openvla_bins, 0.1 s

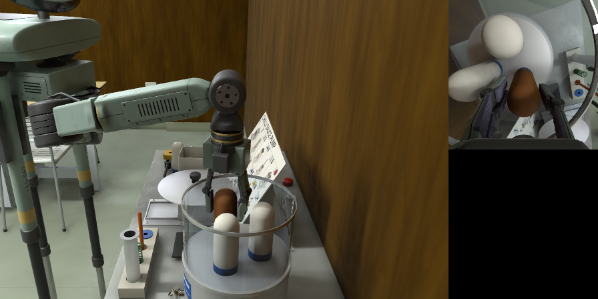R 4 119 806, -1 92 39, -96 -13 26, 57. Base. Camera 670, 2 -92 -39

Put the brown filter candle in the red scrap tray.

128 128 128 128 134 130 122 128 128 128
